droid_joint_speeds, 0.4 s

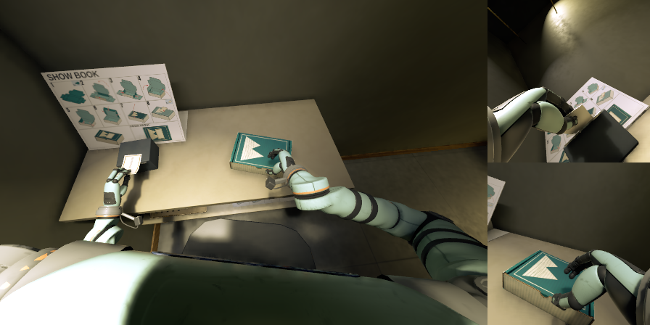R joints 30 41 -60 137 23 -94 127, 368 -50 126, 23 46 -86, 97 -15 18, 39, tips 13 13 104, 18 65 106, 3 65 105. L joints -36 21 12 107 2 38 8, 302 436 91, 91 9 -41, -41 -4 -91, 0, tips 13 -39 103, 18 -46 104, 4 -48 104. Torso joints 274. Base. Head 6 56. Camera 106 7 603, 47 5 -88, 10 -100 -1

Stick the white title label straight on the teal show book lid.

[0.00, 0.00, 0.00, 0.00, 0.00, 0.00, 0.00, 0.51, 0.000, 0.000, 0.000, 0.000, 0.000, 0.000, 0.000, 0.000, 0.000, -0.36, -0.03, 0.09, 0.44, 0.08, -0.11, 0.06, 1.00, 0.000, 0.000, 0.000, 0.000, 0.000, 0.000, 0.000, 0.000, 0.000, 0.000, 0.000, 0.000, 0.000, 0.00, 0.00]
